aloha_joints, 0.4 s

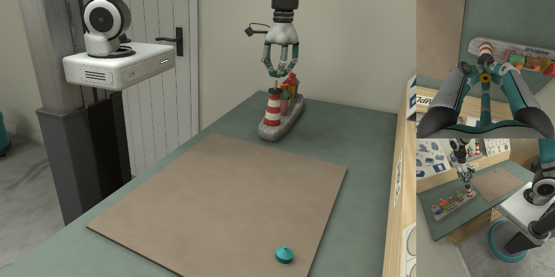R joints -24 23 104 0 53 -24, 536 208 1039, -1 -1 -100, 68 74 -1, 19, tips 0 -16 147, 15 -4 147, 10 15 147, -11 16 147, -17 -5 146. Torso joints 729. Base. Camera 742 -788 1292, -36 82 -44, 91 41 1
[-0.411, 0.406, 1.816, -0.004, 0.929, -0.415, 0.12, 0.000, -0.016, 0.147, 0.015, -0.004, 0.147, 0.010, 0.015, 0.147, -0.011, 0.016, 0.147, -0.017, -0.005, 0.146, 0.729, 0.000, 0.000, 0.000]

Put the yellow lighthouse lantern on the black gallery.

[-0.413, 0.419, 1.819, -0.004, 0.918, -0.413, 0.03, 0.000, -0.009, 0.143, 0.006, -0.002, 0.143, 0.005, 0.007, 0.143, -0.006, 0.008, 0.143, -0.009, -0.003, 0.142, 0.729, 0.000, 0.000, 0.000]
